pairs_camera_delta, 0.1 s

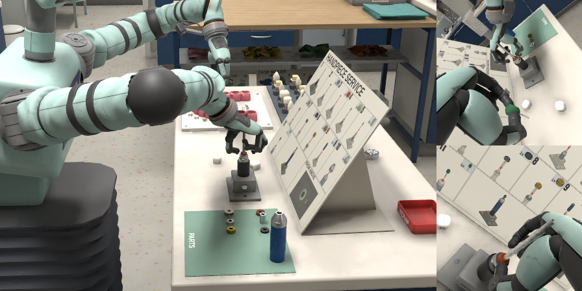R 60 20 1325, -2 82 57, 100 -1 6, 14, tips 14 20 91, 15 58 92, 5 36 60. L 3 -152 1476, 1 92 40, -40 -37 84, 4, tips 15 -27 90, 16 -48 92, 5 -38 54. Base. Camera 642, 0 -91 -40

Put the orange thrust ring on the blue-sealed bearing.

R: position x=+0 y=-1 z=+1 rotation rx=-0.5 ry=+0.0 rz=-0.1 grip=+1 thumb thumb_x=+0 thumb_y=-1 thumb_z=+0 index index_x=+0 index_y=+0 index_z=-1 middle middle_x=+0 middle_y=+0 middle_z=+2 | L: position x=+0 y=+0 z=+0 rotation rx=-0.1 ry=+0.0 rz=+0.0 grip=-4 thumb thumb_x=+0 thumb_y=-3 thumb_z=-1 index index_x=+0 index_y=+4 index_z=-2 middle middle_x=+0 middle_y=+0 middle_z=+0 | base forward=+0 left=+0 turn_left=+0.0
